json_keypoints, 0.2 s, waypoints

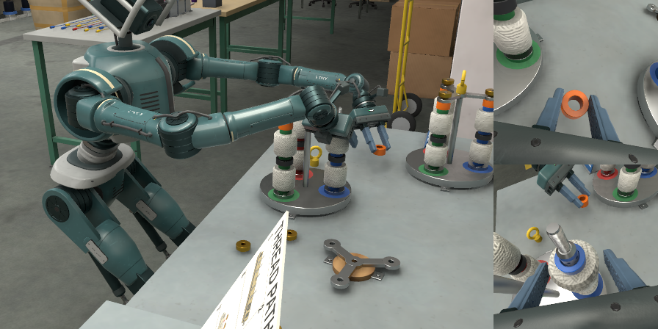R 630 -5 175, 13 73 -67, 98 -17 0, 77. L 711 219 79, 48 -56 -67, -76 -65 -1, 35. Base. Camera 879 -1309 698, -32 85 -41, 93 36 0
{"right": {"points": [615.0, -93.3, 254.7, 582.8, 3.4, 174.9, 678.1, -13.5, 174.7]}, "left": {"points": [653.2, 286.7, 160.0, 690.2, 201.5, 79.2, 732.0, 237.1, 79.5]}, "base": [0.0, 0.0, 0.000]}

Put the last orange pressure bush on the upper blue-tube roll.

{"right": {"points": [610.8, -114.8, 262.6, 579.3, -18.6, 182.0, 674.5, -36.0, 182.1]}, "left": {"points": [648.3, 259.9, 201.3, 692.1, 182.0, 120.6, 708.4, 193.6, 120.7]}, "base": [0.0, -0.1, 0.000]}
